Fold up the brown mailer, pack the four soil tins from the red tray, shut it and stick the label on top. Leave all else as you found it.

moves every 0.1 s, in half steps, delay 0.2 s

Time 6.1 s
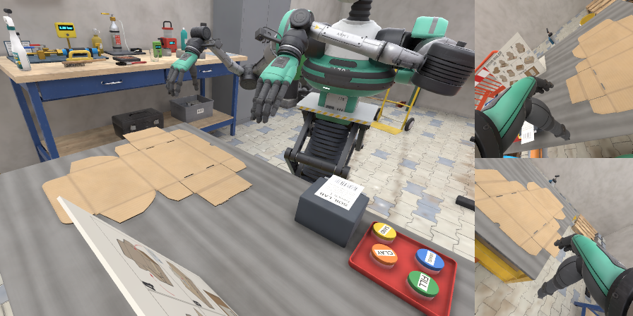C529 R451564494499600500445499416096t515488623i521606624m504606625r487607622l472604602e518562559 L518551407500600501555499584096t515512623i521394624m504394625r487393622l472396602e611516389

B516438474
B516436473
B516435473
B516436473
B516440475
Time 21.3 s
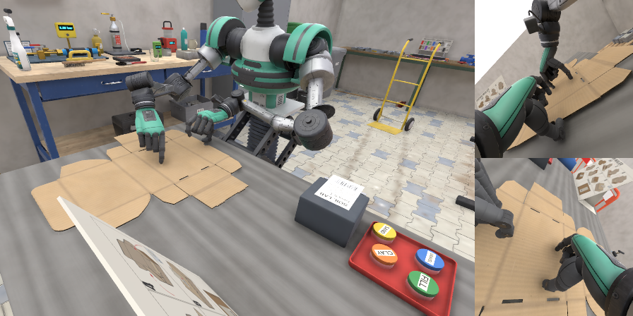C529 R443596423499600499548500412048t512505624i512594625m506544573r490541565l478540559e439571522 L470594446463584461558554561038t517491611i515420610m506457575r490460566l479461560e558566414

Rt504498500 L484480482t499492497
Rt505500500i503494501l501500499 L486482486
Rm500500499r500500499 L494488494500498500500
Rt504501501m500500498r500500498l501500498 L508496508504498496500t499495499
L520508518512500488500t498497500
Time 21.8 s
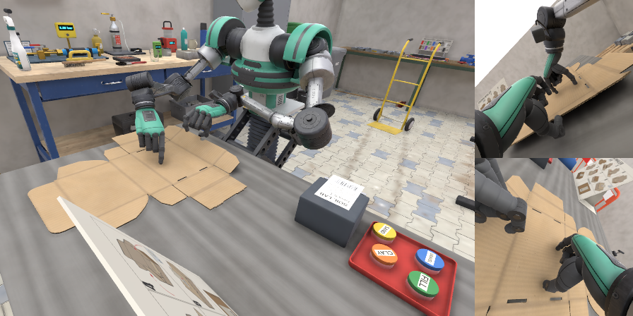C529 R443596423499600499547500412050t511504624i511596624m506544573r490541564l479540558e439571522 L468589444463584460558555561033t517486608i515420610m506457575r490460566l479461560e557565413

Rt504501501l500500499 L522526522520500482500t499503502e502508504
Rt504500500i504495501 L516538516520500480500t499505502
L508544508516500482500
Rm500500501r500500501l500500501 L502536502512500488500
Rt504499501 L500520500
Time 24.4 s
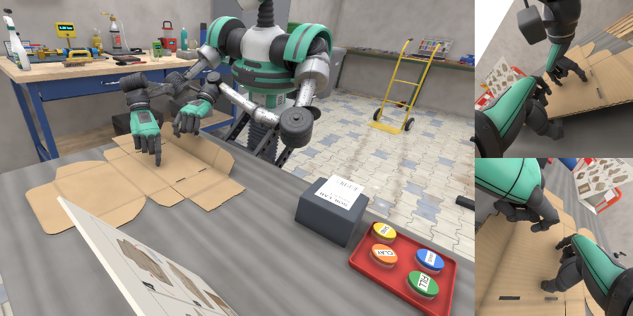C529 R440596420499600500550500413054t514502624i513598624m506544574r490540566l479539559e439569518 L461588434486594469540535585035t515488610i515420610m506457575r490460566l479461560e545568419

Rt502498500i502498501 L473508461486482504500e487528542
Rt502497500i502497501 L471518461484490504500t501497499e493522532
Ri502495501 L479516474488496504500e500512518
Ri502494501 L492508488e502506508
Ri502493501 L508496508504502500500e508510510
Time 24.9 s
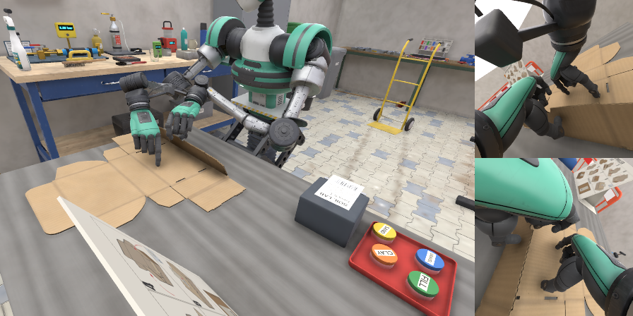C529 R440596420499600500549501413053t515503624i514599624m506544574r490540566l479539559e439568518 L456588426489589457523545586033t515487609i515420610m506457575r490460566l479461560e541580433

Rt501498500i502492501 L523488524514508496500e516522522
Ri502492501 L531482537516520494500t501500501e529530531
Ri502491502 L533480539514532492500e543532531
Ri502490502 L529472531510538494500e548520513
Rt501500500i502489502 L526464519506542496500t500500501e546504487
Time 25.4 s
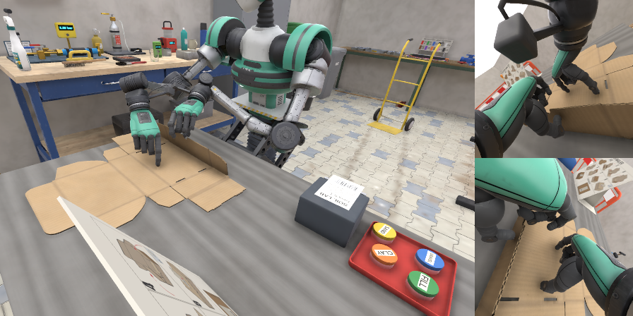C529 R440596419499600500549500413054t515501624i514597624m506544574r490540566l479539559e439569518 L460586430488592462529540587032t516485609i515420610m506457575r490460566l479461560e545585438

Ri502488502 L522456508502544498500t499501500
Ri503487502 L520458504502542500500
Rt501501501i503486502 L512470500502528500500
Ri503486502
Rt501502501i503485502
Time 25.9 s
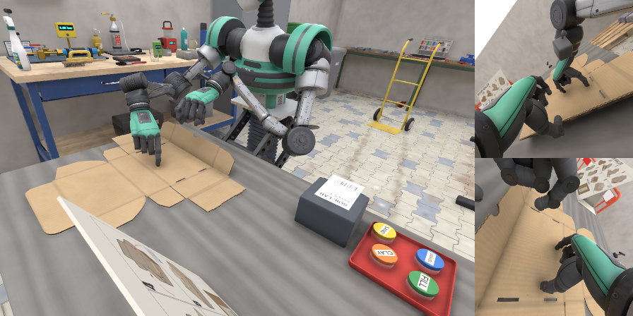C529 R440596419500600499549500413055t515500624i514596625m506544574r490540566l479539559e439569518 L466576435478594473560535572033t516486609i515420610m506457575r490460566l479461560e556586435

Ri503484502
hold
Rt501503500i503483501
Ri502482501
L496502498
Rt501505501i503481502
Ri503480502
hold
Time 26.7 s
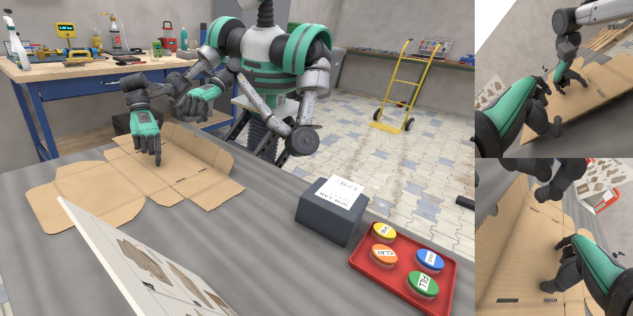C529 R440596419500600499549499413055t515500624i515595625m506544574r490540566l479539559e439569518 L467575435477594475563534570033t516486609i515420610m506457575r490460566l479461560e558586434

Rt500506501i503479501
Rt500506500i503478500 Lt500501501i500499502
Lt500504506i501494508m500499509
Rt501507500i503479500 Lt502512512i503485513m499488531
Lt498519512i505481511m499460546
Lt499519507i507486505m501448538
Rt500508501 Lt500512502m501458518
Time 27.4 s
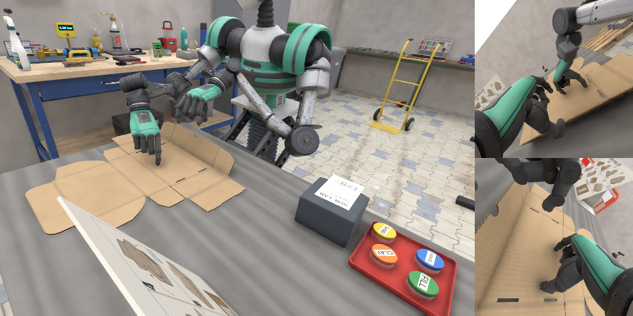C529 R440596419500600498549499413052t515500624i515591625m506544574r490540566l479539559e439569519 L467575435477594475563534569051t517495619i517407622m505451598r490460566l479461560e557586434

Lt501505500i503496500m501475502
Lt500503500m501487499
Rt501508501
R490530508510506496500t501504501i502486502 L502506502498500502500t499491501i500509501m500506500
R474518509512520482500t501497501i502492503 L512516514492502506500t500489501i500514501m500512500
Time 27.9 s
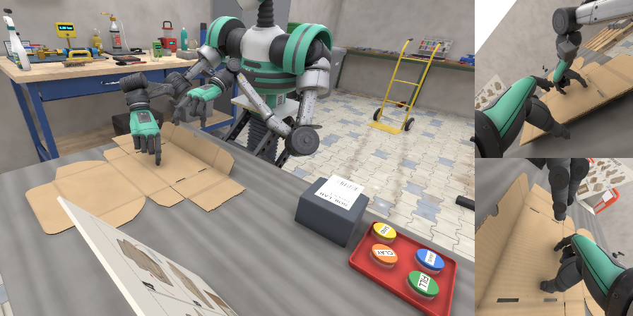C529 R440596419500600499549499413052t515501624i515591625m506544574r490540566l479539559e439569518 L467575435477594475563534569096t515512623i523394624m506396625r490460566l479461560e557586434

R458508509515536468500t501491500i501498503 L521524524488502510500t500488501i500514501m500512500
R450500507513544460500t501485498i500504500 L525526529486502514500t500488500i500512500m500511500
R452492505509544458500t500487496i499508498e488492508 L521522526488502512500t500488500i500511500m500512500
R454484501507544460500t500492497i498510497 L514514516t500488500i500510500m500512500
R454482501507544460500t499497499i498512497 L506504506498502502500t500489500i500511500m500512500
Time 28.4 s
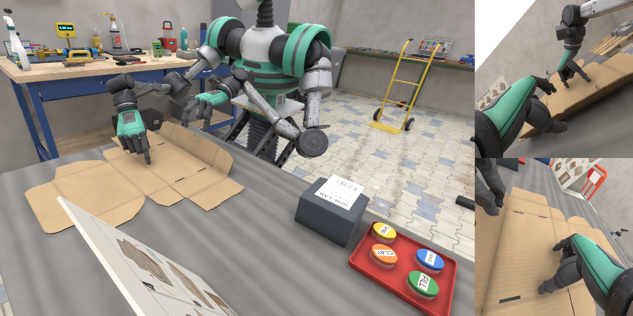C529 R433596420524597503526497403061t516491624i518591627m506544574r490540566l479539559e438569519 L471579440470589467561545565068t515495625i523414626m506411625r490460566l479461560e566587435

R456486501507542458500t499500501i498509498 Lt500490500i500512500m500512500
R454488499507542458500 Lt500490500i500513500m500512500
R452490499507542458500 Lt500491500i500512500m500513500
R452490499505540458500 Lt500490500i500506500m500506500
R454492499505540458500e490494506 Lt500494500
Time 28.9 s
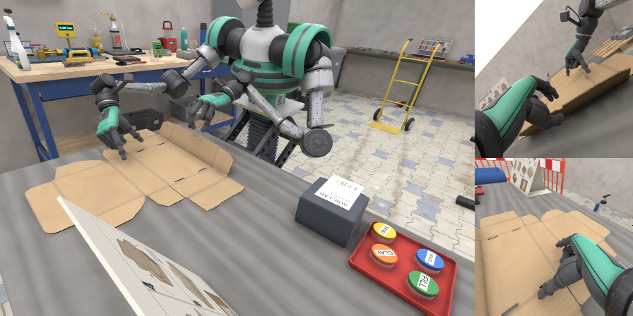C529 R423591420558581493487501401072t515487623i515605624m506544574r490540566l479539559e436567520 L472580441468588466561547564032t515479625i523432626m506431626r490460566l479461560e570586435

R454492497507540458500 Lt501492498i500506498m500505498r500500499l500500499
R452492499507540456500 Lt500499500i500502500m500502500r500499500l500501500
R452490499507540456500 Lt500497499i500502499m500502499r500500499
R452490497507538456500 Lt501487496i499505498m500505498r500500498l501500498
R454490497507538456500 Lt500501500i500499500m500499500r500500501l501500500
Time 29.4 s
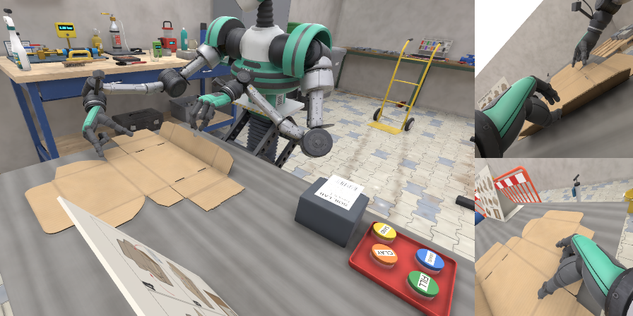C529 R411588419579555472456517412072t515488623i515605624m506544574r490540566l479539559e435566520 L472580441468588466561547564016t516469624i523439625m506438625r490459566l478461560e570586435

R454490497507538456500 Lt500496499i500502500m500503500r500500499l500499499
R454492497509538456500 L498504498t501491497i499504499m499505498r500500497l500499498
R454490495509538456500 L496514496t499503502i500497501m500498501r500500501l500500501
R456492495511538456500 L492522492r500500502
R456496497511538456500 L492524492t499509503l500500502
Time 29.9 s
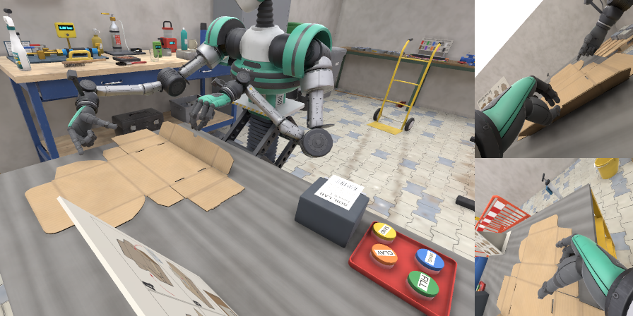C529 R399584417581525447442544432072t515488623i515605624m506544574r490540566l479539559e434564520 L472581441468588466561547564000t516459621i523444624m506443623r490460563l479460557e570586435

R456498497511538454500 L492524490
R458504499511536454500 L492524492e506496494
R458506499511536456500 L492524490
R458514499513536456500 L490524490
R464514499511530462500 L492520492
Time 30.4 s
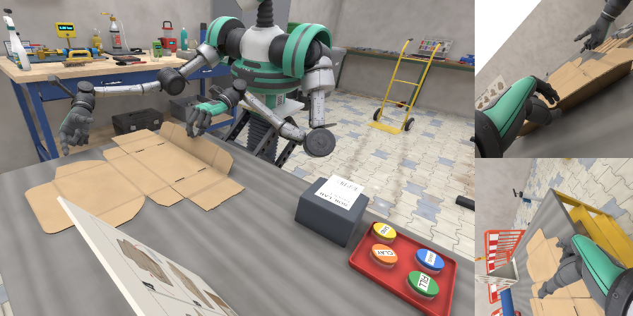C529 R387582416564501424447573456072t515488623i515605624m506544574r490540566l479539559e433564520 L470587439468588465561547564015t515468625i523438625m506438625r490460566l478461560e572586435

R482508500506516478500 L496512496
hold
hold
hold
R500502500
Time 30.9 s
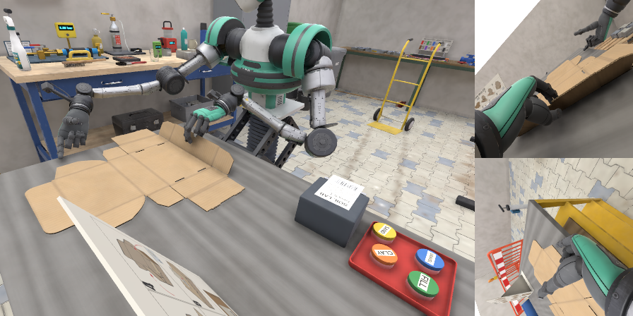C529 R381584415550493414458585469072t515488623i515605624m506544574r490540566l479539559e433563520 L469590437468588465561547564015t515468625i523438625m506438625r490460566l478461560e573586435

hold
L502498502
L502496504
hold
hold
hold
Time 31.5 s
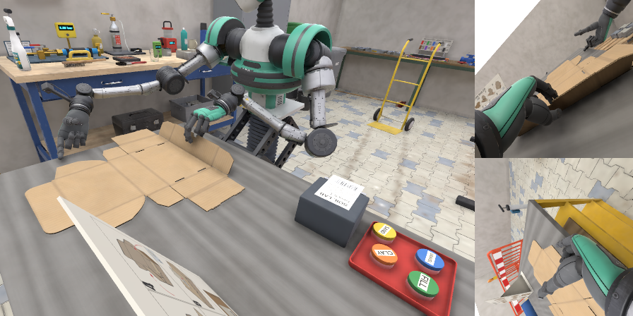C529 R381584415550493414458585469072t515488623i515605624m506544574r490540566l479539559e433563520 L469590437468588466561547564015t515468625i523438625m506438625r490460566l478461560e573586435

Lt500494500i500505500m500505500
hold
Lt500494500i500506500m500505500
Lt500495500i500506500m500505500
Lt500495500i500506500m500505500
Lt500495500i500505500m500505500
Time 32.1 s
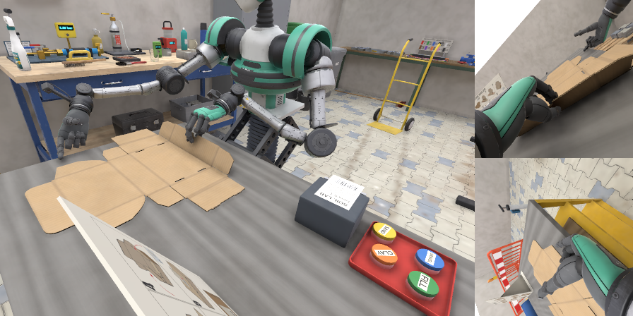C529 R381584415550493414458585469072t515488623i515605624m506544574r490540566l479539559e433563520 L469590437468588466561547564004t515462625i523444626m506443625r490460566l478461560e573586435

Lt501489496i499505498m500504498r500500499l500500499
Lt502478490i498509495m499508495r500500497l501500497
Lt504470485i497513493m499512492
Lt503472486r500500497l501499497
L502490500t503472487i496515494m498513493r500500497
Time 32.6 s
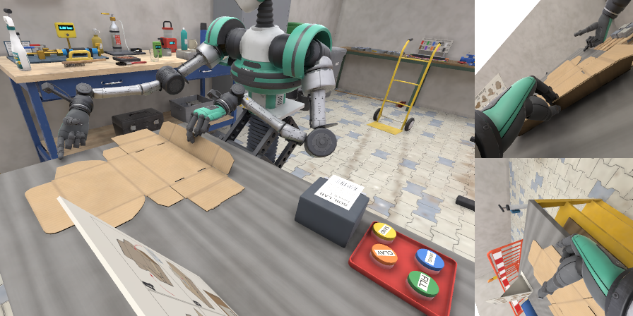C529 R381584415550493414458585469072t515488623i515605624m506544574r490540566l479539559e433563520 L469590438468588466561547564000t515459624i524446626m507446625r490460564l479461558e573586435

L502472500l500500498
L500454500r500500497l500500498
L496444498
L496438496r500499497l500499498e460496489
L494434496e454494489
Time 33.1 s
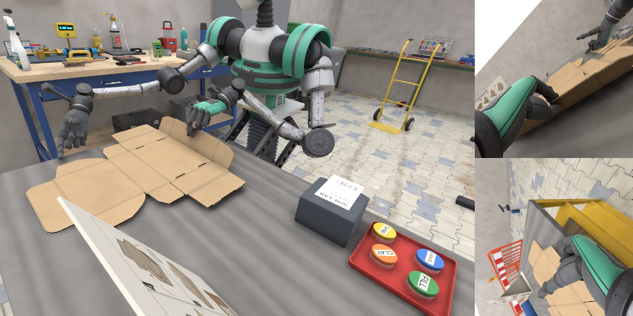C529 R381584415550493414458585469072t515488623i515605624m506544574r490540566l479539559e433563520 L469584437468588466561547564000t516459624i525447626m508447625r490460560l479460554e571586435

L494434494e452492491
L494434494i495515493r499499498l500499498e450490493
L494434494e446488491
L494434494
L494448496
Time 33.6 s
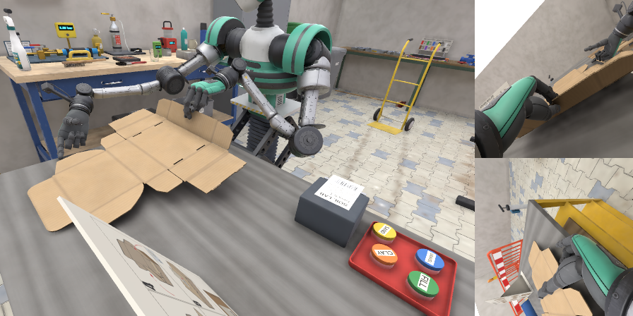C529 R381584415550493414458585469072t515488623i515605624m506544574r490540566l479539559e433563520 L467567436468588466561547564000t515458624i524447626m508446625r490458557l478459552e560584432

L498472498
L500492500
hold
hold
R518498492
R536498483
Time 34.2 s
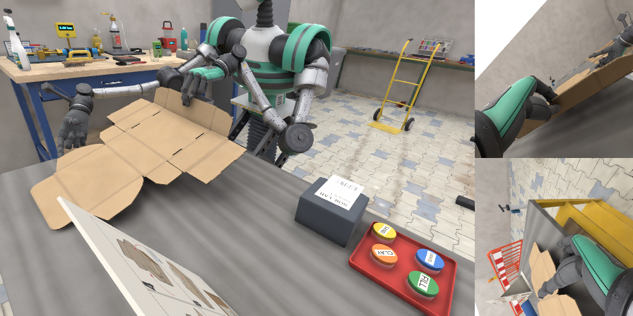C529 R381584415550493414458585469072t515488623i515605624m506544574r490540566l479539559e433563520 L466559435468588466561547564000t515458624i523446626m508446625r490458556l478458551e551582431

R543500475
R539500471
R535500471
R531500473 L500504500
R518498482 L500528500
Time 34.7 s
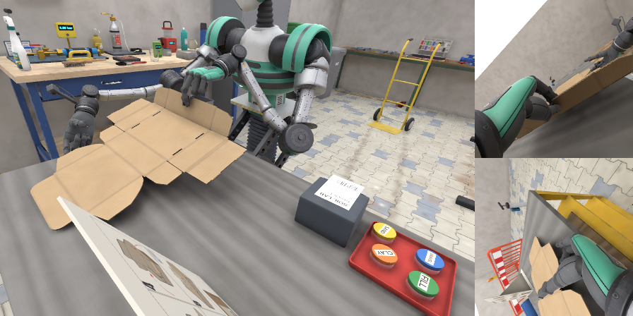C529 R388584410550493414458585469072t515488623i515605624m506544574r490540566l479539559e436567520 L466559435468588466561547564000t515458624i523446626m508446625r490458556l478458551e551582431

L500554500t505473487r500499500
L502570500
L502572500e554508505
L500572502e550504505
L500570500e544504507
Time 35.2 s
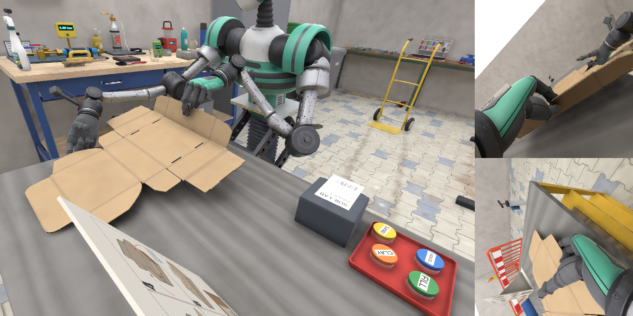C529 R392584407550493414458585469072t515488623i515605624m506544574r490540566l479539559e438568518 L466568435468588466561547564000t516458624i523446626m508446625r490458556l478458551e559585432

L500564500e538502507
L502556500
Ri500501500 L500544500
L500534500
L500518500
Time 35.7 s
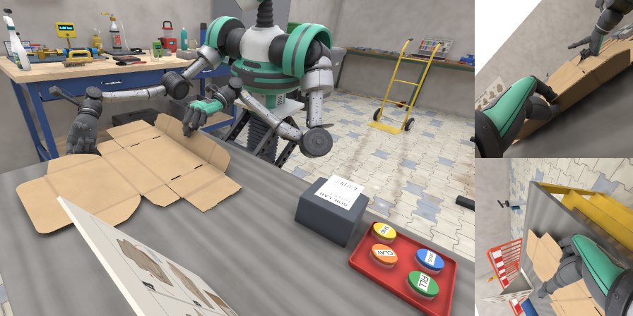C529 R392584407550493414458585469072t515488623i515605624m506544574r490540566l479539559e438568518 L466585435468588465561547564000t516459624i523446626m508447625r490457556l478458551e570585434

hold
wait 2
Ri500499500 Lt502484494i499508497m498507496
Lt500499500i500501500m500501500
Lt500501500i500499500m500499500
Ri501499500 Lt500501500i499499500m501499500
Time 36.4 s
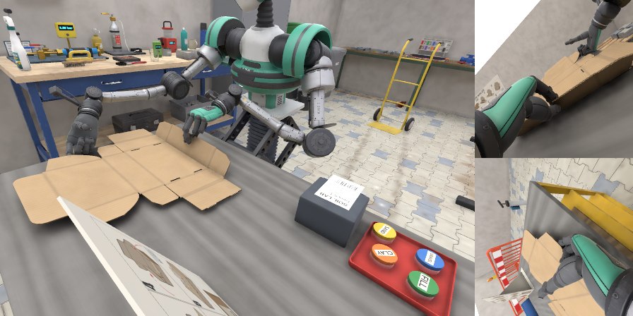C529 R392584407550493414458585469072t515487623i515606623m506544574r490540566l479539559e438568518 L466590435468588465561547564000t516459625i524446626m507446625r490457556l478458551e572586435

Ri501499501 Lt500501499i499498499m500498499
Lt500502500i499497500m500497500
Lt500508499i500493500m500493500r500502502l500501501
Lt500512500i501488500m500488500r500502506l501502505
Ri500499500 Lt500516500i501485500m499485500r500500505l500501504
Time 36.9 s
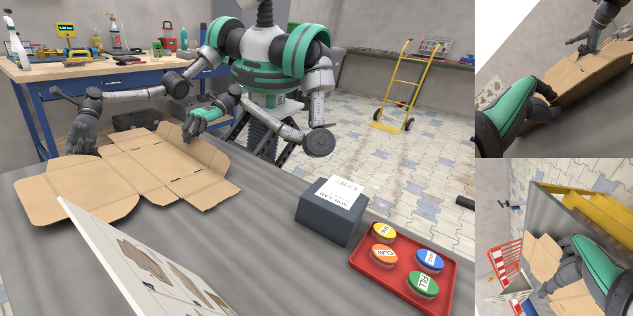C529 R392584407550493414458585469072t515487623i516606624m506544574r490540566l479539559e438568518 L466590435468588466561547564005t515463625i522443626m508443625r490458556l478458551e572586435

Lt500517500i501483500m499483500r500500503l501502504
Lt500517500i500483500m499483500r500500502l501502503
Lt500518500i500483500m500483500r500500502l501501503
Ri499499500 Lt500514500i500487500m500487500r500500502
Ri499497500 Lr500500502
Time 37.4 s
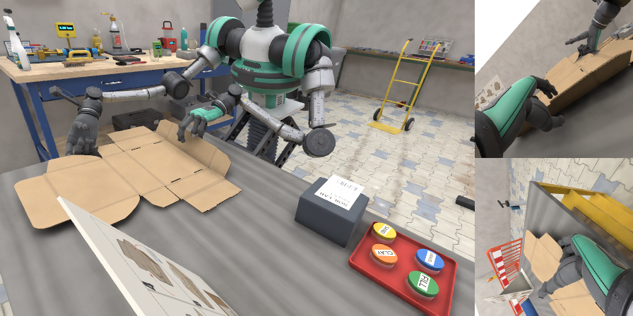C529 R392584407550493414458585469072t515487623i516605624m506544574r490540566l479539559e438568518 L466590435468588466561547564054t515487625i524418626m507418625r490459562l479462557e572586435

Ri500496501 Lr500500502l500500501
Ri500496501
Ri500496501 Lr500501501
Ri500496501
Ri501496501
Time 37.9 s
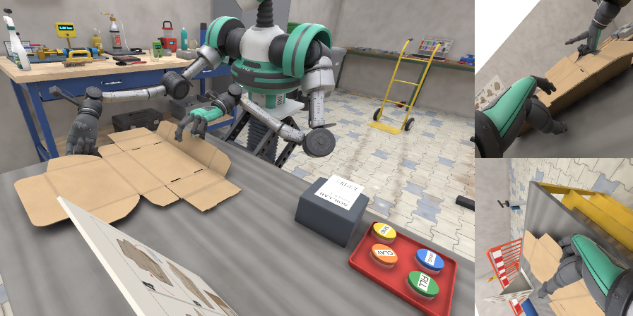C529 R392584407550493414458585469070t515487623i515601624m506544574r490540566l479539559e438568518 L466590435468588466561547564075t515498624i524408626m507408625r490459565l479461559e572586435

Ri501496501
Ri501496501
hold
Ri500497501 L502500500502500498500
R500498498500502500500 L504502496506504492500
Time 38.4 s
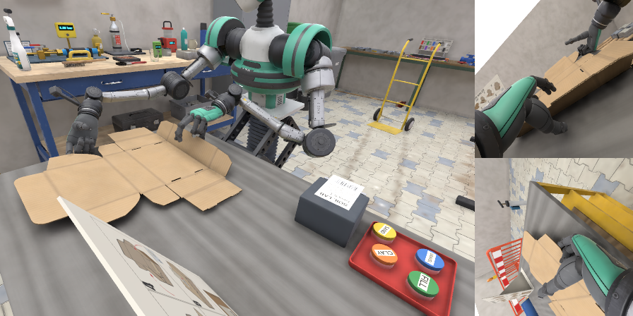C529 R392584407550493414458585469066t515488623i516595626m506544574r490540566l479539559e438568518 L466590435468588466561547564075t515498624i524408626m507408625r490460566l479461559e572586435

R500498496 L506502492510506486500
R502498496 L506502490512508484500
R502498496500500498500 L506502492514508484500
R500498496i500501500 L506502492512508484500
R500498496 L506502492512508484500
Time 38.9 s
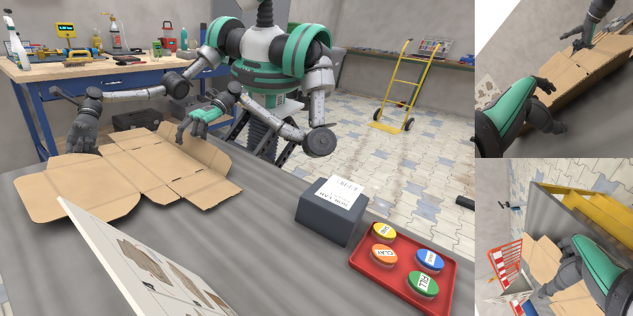C529 R392584406549493413458585469066t515488623i516593627m506544574r490540566l479539559e438568518 L468591434475593474568536564075t515498624i524408626m507408625r490460566l479461559e572585433

R500498496 L506504490514510482500
R500500496500500498500i500501500 L506504486514510482500
R500498496 L506504480516510482500e492484478
L505506476518512480500
R500498498500502500500i500501499 L503504472518514480500
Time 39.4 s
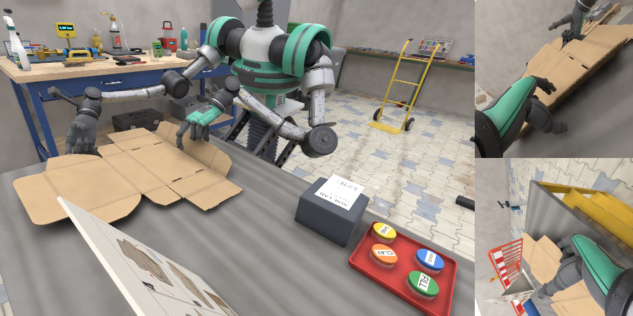C529 R392584405549492413459586469067t515488623i516596626m506544574r490540566l479539559e438566516 L470592432488598487577517561075t515498624i524408626m507408625r490460566l479461559e570583430

R500498496 L501508470518516480500
R500498496i499502499 L503512470518516482500
R500498496500500498500 L503516474518516484500
R500498496i500500501 L502522480514516488500
Ri500498501 L502522486510512492500
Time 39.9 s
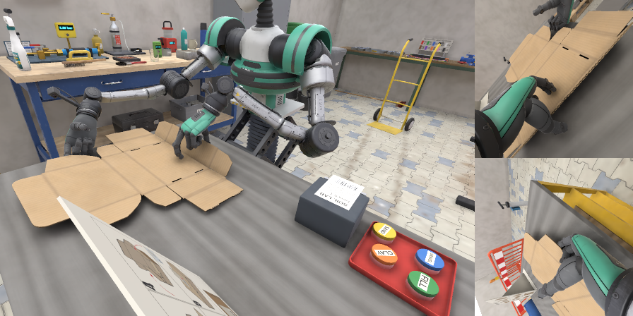C529 R392584404548492413459586469068t515488623i515598625m506544574r490540566l479539559e438566516 L471595425505600504586494551075t515498624i524408626m507408625r490460566l479461559e568579425

Ri501496501
Ri501497500 L504518496m499497501
Lm498497501
hold
Li499499499m498496502
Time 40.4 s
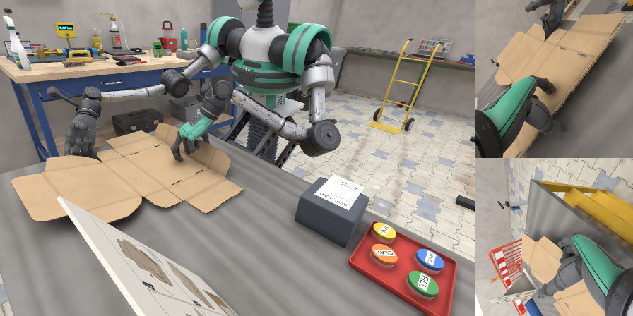C529 R392583404548492413460586469068t515488623i515598625m506544574r490540566l479539559e438565515 L471596423507599509589490544074t515498624i524409626m507410624r490460566l479461559e568577423

R502500490i501498501
R508498482500500498500i501497501
R514498476 Lm499495502
R516496476500498496500i500496501
R512482486492498490500i500496501
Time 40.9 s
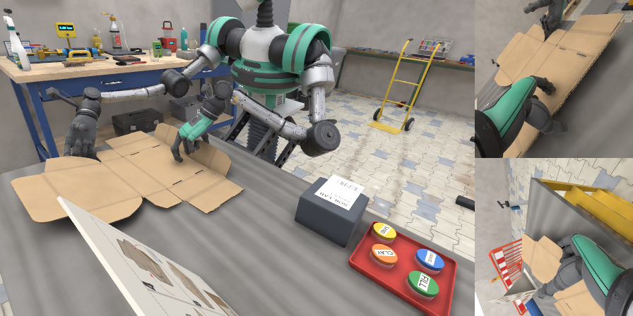C529 R393583402548491413461587469068t515488623i516598626m506544574r490540566l479539559e438565514 L471596423507599508589490544074t515498624i523408625m506410624r490460566l479461559e568577423

R508466502482500482500 Lm499495503
R510456518474498487500
R515448528470494501500i499495501e509540536 Lm500495503
R523444536472486517500i499495501e503534540
R531444543477478530500e491520544 Lm501494502
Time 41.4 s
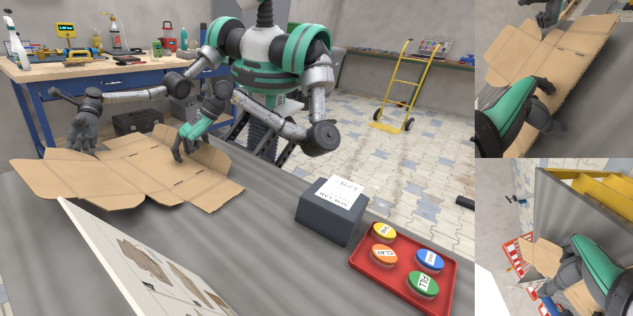C529 R396576402548476416468585458068t515488623i516598626m506544574r490540566l479539559e440567514 L471596423507599508589490545075t515498624i523408625m505409625r490460566l479461559e568577423

R537444547485470536500i499495501e481508542
R541444549495468536500
R545446549509470536500
R551448549521476534500
R559458553523486532500
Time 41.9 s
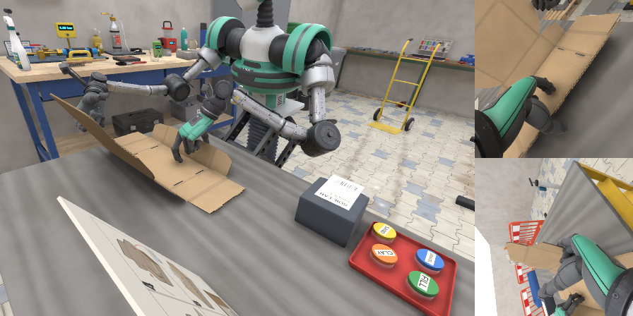C529 R406561415571483432458568440068t515488623i515598626m506544574r490540566l479539559e438572525 L471596423507599508589490545075t515498624i523408625m506409625r490460566l479461559e568577423

R567474559515496528500i500496501
R569488563508504520500 Lm501493502
R569500563500508516500
R565510559496508512500i500497500
R559520555490506510500 L502520502m501493501
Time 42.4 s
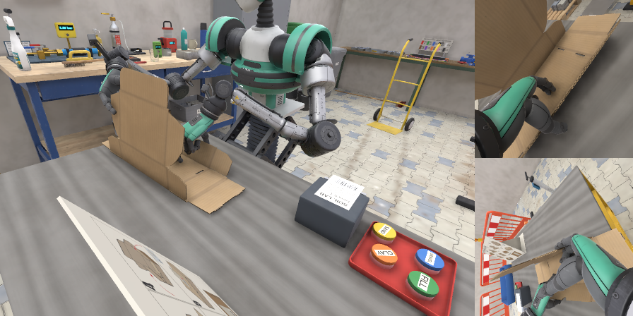C529 R422555430575511434444565448068t515488623i515597626m506544574r490540566l479539559e434574540 L471595423507599508589490545075t515498624i523408625m506409625r490460566l479461559e568577423

R549526549486504510500i500498500
R541532543482502510500
R533534539478498510500i499497501
R527532533478496510500
R504508504494498502500i499495501
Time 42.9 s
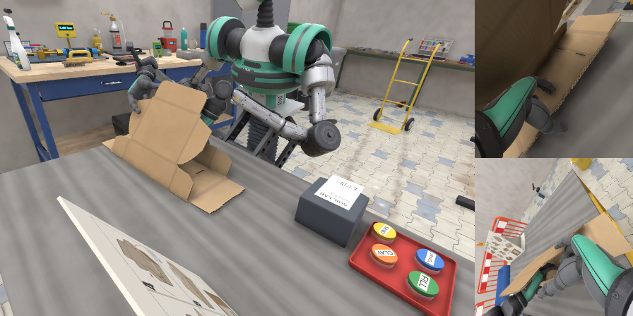C529 R435561444570511429435552444068t515488623i516598625m506544574r490540566l479539559e444584560 L471596423507599508589490545075t515498624i523408625m506408625r490460566l479461559e568577423

R477478470516498490500
R451460443526496485500i498494501
R437458431526496485500
R430470427518492484500
R422482424510488484500
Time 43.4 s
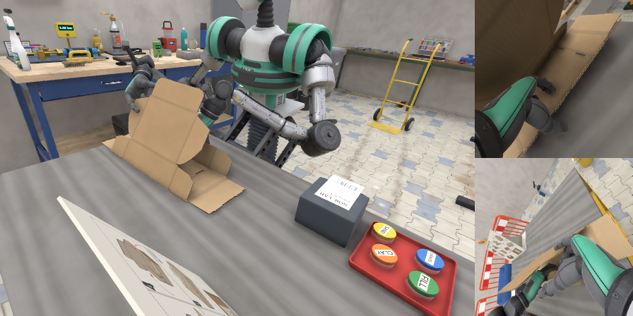C529 R431558440572511431439557445066t515488623i516594627m506543574r490540566l479539559e442583558 L471596423507599508589490545075t515498624i523408625m506408625r490460566l479461559e568577423

R418498426502490482500i498501499
R417512434494494478500
R415526458489502476500i499502499m499500500
R412534484484508478500i500501500 Lm501493502
R410538502482512480500i501507499m500501500
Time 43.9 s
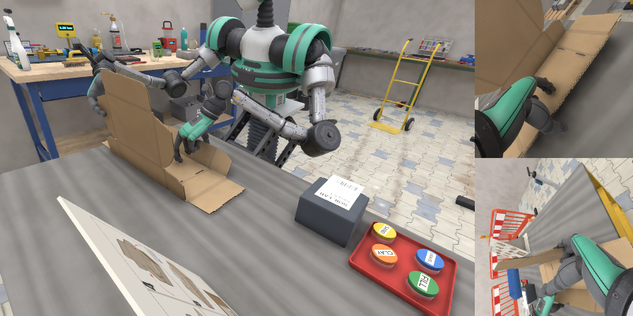C529 R412556422579500438454568442066t515488623i514595626m506543574r490540566l479539559e433570533 L471596423507599508589490545075t515498624i523408625m506408625r490460566l479461559e568577423

R412538508482514480500i501509498m501500500
R438526507488510486500i501508498
hold
hold
R500502498500502500500
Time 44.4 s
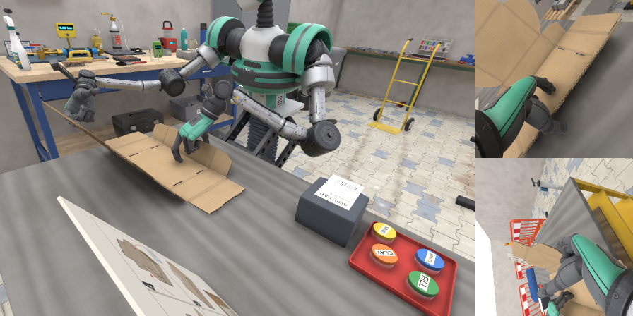C529 R393562423572480434460567437072t515488623i515605624m506544574r490540566l479539559e432567526 L471596423507599508589490545075t515498624i523408625m506409625r490460566l479461559e568577423

hold
Lm500492502
R500510498504498506500
R516536498519494524500
R532564497533488545500
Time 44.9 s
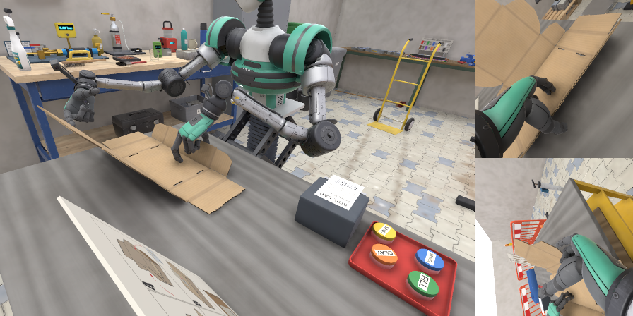C529 R393563423572480433460566437072t515488623i515605623m506544574r490540566l479539559e433567527 L471596423507599508589490545075t515498624i523408625m506408625r490460566l479461559e568577423

R542580493543480557500
R544580493547476559500
R550568499549476557500
R554550509543478549500 Lm501492501
R547514525525486531500
